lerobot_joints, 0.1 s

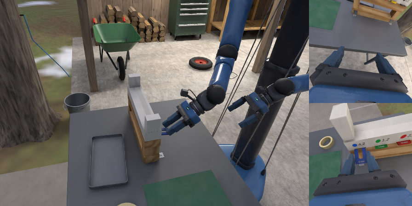R joints -37 30 59 -48 -59 -114, 679 57 1001, 78 -21 -59, -26 -97 0, 37. L joints -8 -38 129 17 -43 163, 364 129 988, 71 -31 -63, -34 -94 7, 94. Torso joints 802. Base. Camera 1083 564 1578, -45 -68 -58, -85 52 4
{"right_j1.pos": -36.8, "right_j2.pos": 30.3, "right_j3.pos": 59.0, "right_j4.pos": -47.7, "right_j5.pos": -59.5, "right_j6.pos": -114.1, "right_grip.pos": 39, "left_j1.pos": -8.1, "left_j2.pos": -37.5, "left_j3.pos": 129.4, "left_j4.pos": 17.1, "left_j5.pos": -43.4, "left_j6.pos": 162.8, "left_grip.pos": 100, "t1.pos": 802.4, "forward.pos": 0.0, "left.pos": 0.0, "turn_left.pos": 0.0}

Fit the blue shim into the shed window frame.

{"right_j1.pos": -35.7, "right_j2.pos": 32.3, "right_j3.pos": 58.9, "right_j4.pos": -41.8, "right_j5.pos": -62.9, "right_j6.pos": -118.9, "right_grip.pos": 28, "left_j1.pos": -8.2, "left_j2.pos": -37.5, "left_j3.pos": 129.4, "left_j4.pos": 17.1, "left_j5.pos": -43.5, "left_j6.pos": 162.9, "left_grip.pos": 100, "t1.pos": 802.3, "forward.pos": 0.2, "left.pos": 0.1, "turn_left.pos": 0.0}
